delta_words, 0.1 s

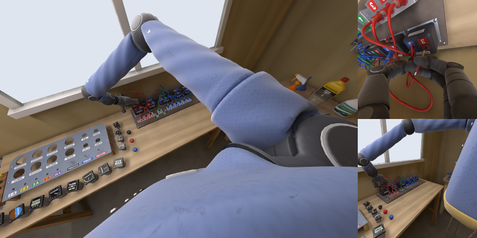R -363 740 639, 22 79 57, -97 25 3, 0, tips 0 -12 160, 15 3 157, -15 13 162. Base. Head -24 57. Camera 870, 0 84 55, 100 0 0

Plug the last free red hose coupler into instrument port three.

R down 1 away 1 tipaway 1t500508495i500500500m500490495 B500500500 E501500
